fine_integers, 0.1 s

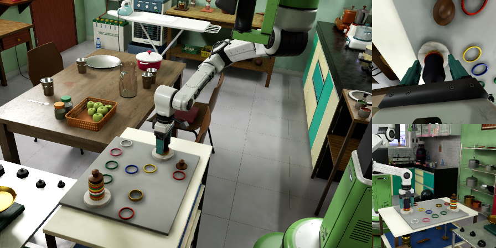R 688 25 58, 0 0 -100, 0 100 0, 68. Base. Camera 335 1036 817, 22 -83 -52, -95 -30 8
68803,2463,5791,72,31395,-40,6825,0,0,0

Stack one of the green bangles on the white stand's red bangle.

68796,2452,8871,88,31386,-63,6825,2,10,0
